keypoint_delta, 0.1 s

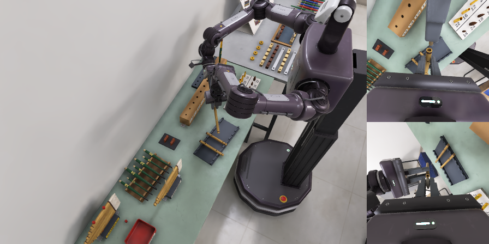R 116 1193 963, 13 54 -83, -12 84 53, 10. L 126 1229 893, -2 99 10, 99 0 16, 12. Base. Camera 2220, -2 84 55, 100 3 0

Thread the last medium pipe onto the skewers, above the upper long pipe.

R501501497499508505501491494 L500500500488500498512500502 B500500500
